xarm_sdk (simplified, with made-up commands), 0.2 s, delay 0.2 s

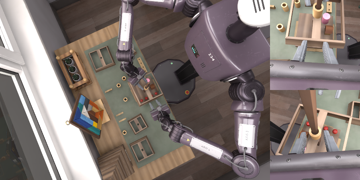R 402 -21 195, -27 65 -71, 93 38 0, 40. L 398 112 195, 0 -67 -74, -100 0 0, 36. Base. Camera 520 84 1191, -5 -11 -99, -90 44 0
right.set_servo_cartesian([401.9, -21.2, 195.1, -179.9, -45.1, 112.3])
right.set_gripper_position(310)
left.set_servo_cartesian([397.9, 112.0, 195.4, -179.9, -41.9, -90.1])
left.set_gripper_position(280)
base.move(0.0, 0.0, 0.0)

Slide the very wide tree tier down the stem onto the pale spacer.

right.set_servo_cartesian([422.4, -73.5, 220.6, -179.8, -45.1, 112.2])
left.set_servo_cartesian([397.8, 111.9, 195.4, -179.9, -41.9, -90.1])
